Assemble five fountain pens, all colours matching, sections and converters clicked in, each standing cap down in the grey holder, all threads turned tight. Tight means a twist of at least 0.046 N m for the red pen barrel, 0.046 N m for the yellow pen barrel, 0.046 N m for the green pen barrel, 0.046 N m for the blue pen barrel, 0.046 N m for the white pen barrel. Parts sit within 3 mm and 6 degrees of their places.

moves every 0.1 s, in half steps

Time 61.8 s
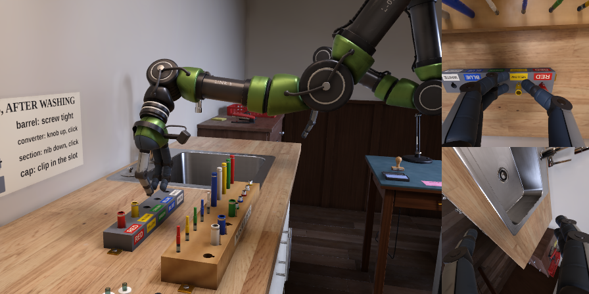C512 R567542588444570545446428544126t500425646i512574647m488574647e655517522 L469564452503600503464504407020t500519645i512482647m488482647e555508445

L641468489
L644478488496506502500
L644486488
L636500490497506501500
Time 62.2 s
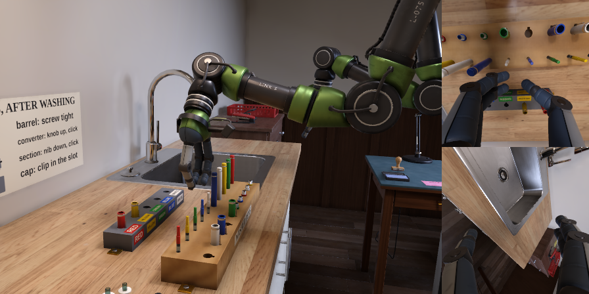C512 R567542588444570545446428544126t500425646i512574647m488574647e655517522 L492560451501600501461501408020t500519645i512482647m488482647e577517440

L624514490497504501500
L599530493
L572540493499502502500
L543548496
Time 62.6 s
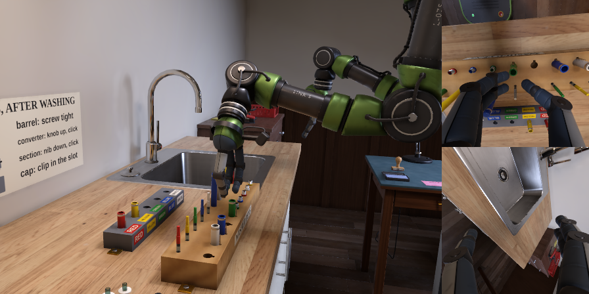C512 R567542588444570545446428544126t500425646i512574647m488574647e654517522 L507565450500600500459500409020t500519645i512482647m488482647e593521435

L521550497500502500500
L508542498
L503530499
hold
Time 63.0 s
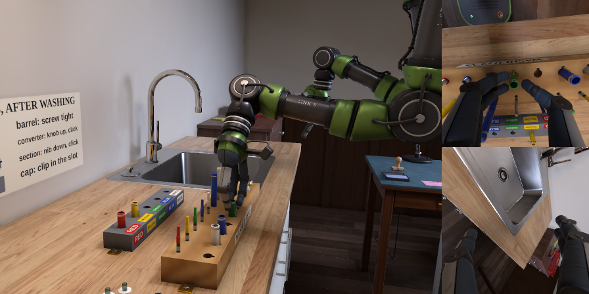C512 R567542588444570545446428544126t500425646i512574647m488574647e654517522 L509572449500600500459500409020t500519645i512482647m488482647e596521434

L502506501
hold
L503500499
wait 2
Lt500495500i500506499m500505500
